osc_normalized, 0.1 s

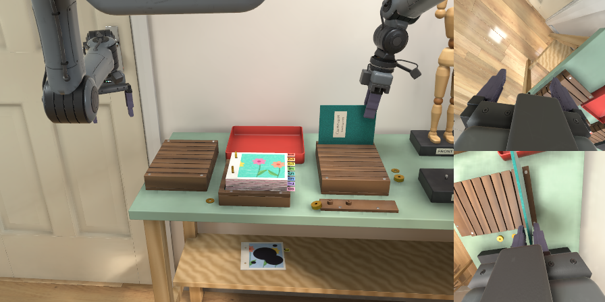R 453 -398 144, 0 17 -99, 100 1 0, 19. L 410 333 147, 0 0 -100, 50 -87 0, 94. Base. Camera -773 -166 599, 90 13 -43, 12 -99 -4

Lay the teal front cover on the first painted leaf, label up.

[0.001, 0.000, -0.004, 0.000, 0.000, 0.000, 0.60, 0.000, 0.000, 0.000, 0.000, 0.000, 0.000, -1.00, 0.000, 0.000, 0.000]
